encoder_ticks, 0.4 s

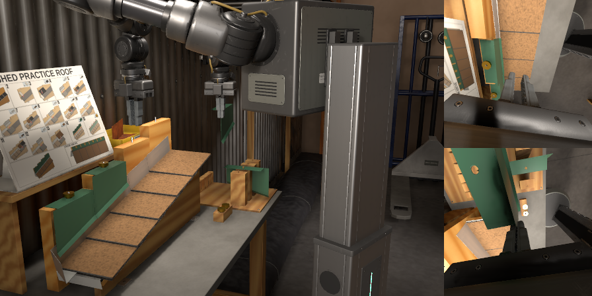R joints 105 15 -113 101 -69 11 55, 511 -120 375, -1 -1 -100, -87 -50 1, 1. L joints 116 44 -118 125 -72 10 -87, 441 299 414, 0 0 -100, -96 -26 0, 14. Torso joints 923. Base. Camera -683 1040 652, 70 -68 -24, -70 -71 -1
3247,2215,767,3196,1258,2179,2677,1,3373,2544,701,3465,1232,2164,1058,14,923,0,0,2048

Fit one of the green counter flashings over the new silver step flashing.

3234,2061,768,3013,1258,2234,2977,0,3372,2544,701,3466,1232,2164,1059,14,924,0,0,2048
